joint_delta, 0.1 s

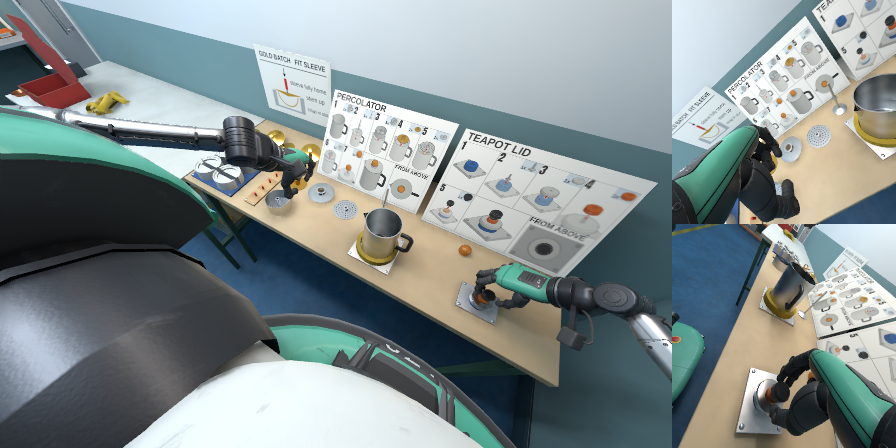R joints 19 51 -38 95 80 -55 -53, 417 -204 864, 1 -1 -100, 34 94 0, 33, tips 15 23 124, 24 71 125, 6 71 125, -10 40 65, -21 39 59. L joints 50 98 -73 134 43 -44 59, 373 327 1013, 1 0 -100, -100 0 -1, 20, tips 16 -22 107, 17 -71 107, 6 -44 74, -10 -40 66, -22 -39 60. Torso joints 385. Base. Head 31 54. Camera 69 37 1433, 49 30 -82, 51 -86 -1

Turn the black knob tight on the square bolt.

R604434456372587317209500t500500500m500500500r500500500l500500500 L500500500499501501499501t500500500i499500500m500500500l500500500 B500500500
